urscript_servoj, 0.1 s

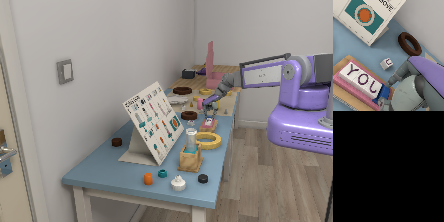R joints 41 75 60 32 -58 -66, 536 -308 55, -6 -1 -100, 98 21 -6, 5, tips 15 28 122, 16 64 122, 7 33 70, -8 28 64, -17 31 56. Torso joints 704. Base. Camera -1 1124 597, 47 -83 -32, -87 -49 -2
servoj([0.7203, 1.3057, 0.060, 0.5547, -1.0054, -1.1580])
rq_move(241)
set_thumb([0.015, 0.028, 0.122])
set_index([0.016, 0.064, 0.122])
set_middle([0.007, 0.033, 0.070])
set_ring([-0.008, 0.028, 0.064])
set_little([-0.017, 0.031, 0.056])
set_torso([0.704])
set_base([0.000, 0.000, 0.0000])

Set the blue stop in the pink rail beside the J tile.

servoj([0.7404, 1.2859, 0.054, 0.6286, -0.9727, -1.2287])
rq_move(255)
set_thumb([0.016, 0.045, 0.117])
set_index([0.017, 0.051, 0.120])
set_middle([0.007, 0.033, 0.069])
set_ring([-0.009, 0.029, 0.063])
set_little([-0.017, 0.031, 0.057])
set_base([0.000, 0.000, 0.0001])
